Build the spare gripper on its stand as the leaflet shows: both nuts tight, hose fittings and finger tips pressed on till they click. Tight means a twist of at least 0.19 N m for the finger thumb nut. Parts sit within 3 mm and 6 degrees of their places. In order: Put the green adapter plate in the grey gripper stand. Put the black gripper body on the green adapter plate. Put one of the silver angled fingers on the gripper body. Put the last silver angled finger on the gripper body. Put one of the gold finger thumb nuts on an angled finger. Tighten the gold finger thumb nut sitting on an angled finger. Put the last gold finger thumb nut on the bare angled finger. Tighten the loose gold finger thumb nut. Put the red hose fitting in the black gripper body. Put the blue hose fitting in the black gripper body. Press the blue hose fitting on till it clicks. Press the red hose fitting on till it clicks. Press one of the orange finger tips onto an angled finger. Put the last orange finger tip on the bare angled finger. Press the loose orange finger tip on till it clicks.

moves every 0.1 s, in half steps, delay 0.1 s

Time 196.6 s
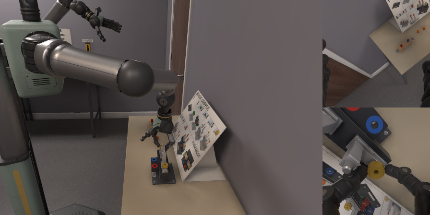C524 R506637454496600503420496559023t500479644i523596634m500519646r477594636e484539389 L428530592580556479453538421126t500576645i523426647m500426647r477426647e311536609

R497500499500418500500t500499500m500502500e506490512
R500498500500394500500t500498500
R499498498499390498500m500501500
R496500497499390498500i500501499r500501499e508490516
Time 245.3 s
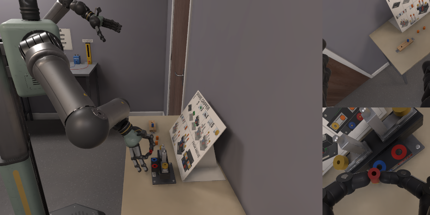C524 R494639442566575498460534415010t500484629i523580644m500511630r477581644e459563365 L428530592580556479453538421126t500576645i523426647m500426647r477426647e311535609

R509500478468488485500e506522517
R509502478466490486500i500502500m500496498r500501499e505524513
R509504478466490486500i500501499r500501499e504524516
R509508478471490488500m500495497e505522518
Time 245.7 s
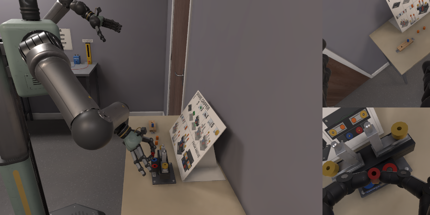C524 R497639437575565488472515405010t500484629i523582643m500511630r477582643e460566368 L428530592580556479453538421126t500576645i523426647m500426647r477426647e311535609

R509514478478492491500m500496498
R506512486486496494500i500501500r500501500
R503506492i500502500
Rr500501500
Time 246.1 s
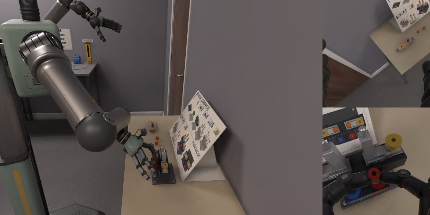C524 R499641433580557482478500402010t500484629i523583642m500511630r477583642e462570371 L428530592580556479453538421126t500576645i523426647m500426647r477426647e311535609

hold
R497498499
R499500498499500503500i500501499
R498502496497500504500
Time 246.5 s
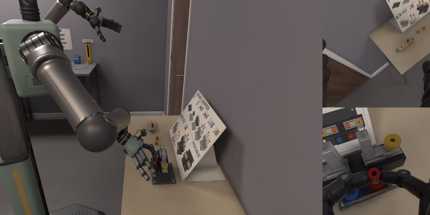C524 R499641432580557482478500402010t500484629i523584642m500511630r477584642e462570371 L428530592580556479453538421126t500576645i523426647m500426647r477426647e311535609

R498504496497500504500
R499504498
R499504498
R499506498
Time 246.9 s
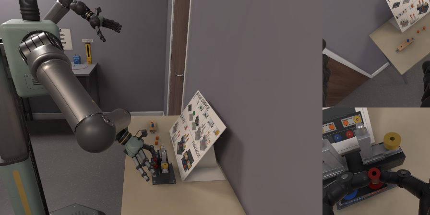C524 R499642432579558481478497402010t500484629i523585642m500511630r477584642e461570371 L428530592580556479453538421126t500576645i523426647m500426647r477426647e311535609

R499508498
R497510499
R499508498
hold
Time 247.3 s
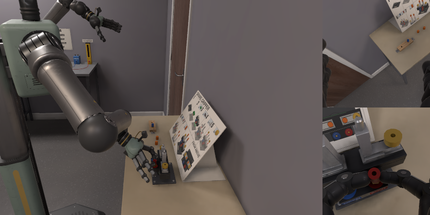C524 R499644432579558481478497402010t500484629i523585641m500511630r477584642e462571372 L428530592580556479453538421126t500576645i523426647m500426647r477426647e311535609

hold
R497500499t500502499i500499500
R497502499t500501499m500498499
Rt500499500i500501500m500501500
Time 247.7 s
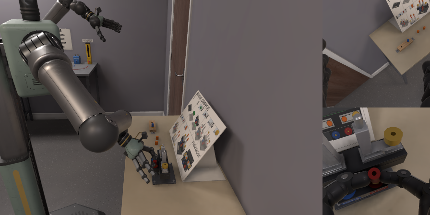C524 R499645432579558481478498402010t500484629i523585642m500511630r477584642e462571373 L428530592580556479453538421126t500576645i523426647m500426647r477426647e311535609

Ri500501500
Rt500499500m500501500
Rt500499500m500501500
Rt500498500m500502500
